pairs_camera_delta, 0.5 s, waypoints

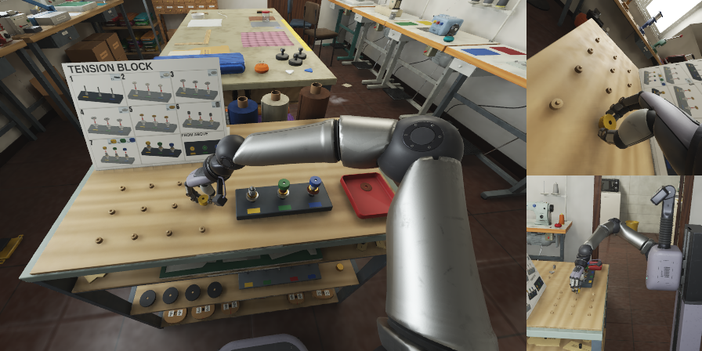R -159 62 545, -2 68 74, -97 -20 16, 20, tips 13 22 104, 20 55 105, 5 55 105, -8 34 51. Base. Head -7 47. Camera 472, 0 -68 -73

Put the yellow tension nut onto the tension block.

position x=+15 y=-20 z=-23 rotation rx=+0.0 ry=-3.4 rz=-4.0 grip=-15 thumb thumb_x=+1 thumb_y=+14 thumb_z=-4 index index_x=-1 index_y=-7 index_z=-2 middle middle_x=+0 middle_y=-7 middle_z=-3 ring ring_x=+0 ring_y=+1 ring_z=-3 | base forward=+0 left=+0 turn_left=+0.0
